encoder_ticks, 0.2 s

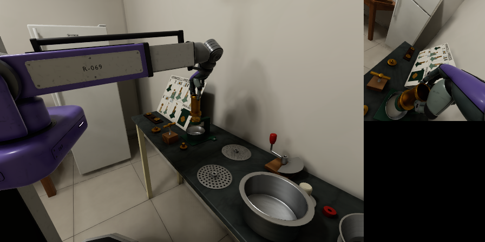R joints -18 93 139 37 -88 -82, 606 296 233, 0 0 -100, -17 99 0, 36, tips 15 19 122, 24 70 123, 6 70 123, -8 29 64, -17 31 56. Torso joints 698. Base. Camera 395 -457 447, 17 90 -40, 98 -20 -3
1847,3111,139,2466,1045,1118,36,15,19,122,24,70,123,6,70,123,-8,29,64,-17,31,56,698,0,0,2048

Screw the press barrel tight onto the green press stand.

1846,3112,139,2466,1045,1120,21,17,46,114,22,57,120,5,56,118,-8,29,63,-16,31,58,698,0,0,2048
